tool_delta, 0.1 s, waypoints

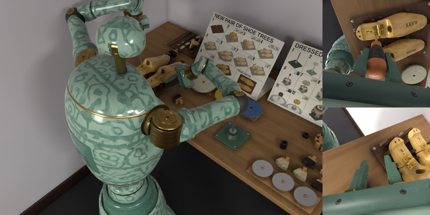R -24 1021 1170, -77 62 14, -27 -51 81, 33. L -163 891 1357, 0 100 1, 93 0 36, 29. Base. Camera 1982, -4 71 71, 100 6 0

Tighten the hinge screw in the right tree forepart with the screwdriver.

R500500500 L490509499500500461490 B500500500
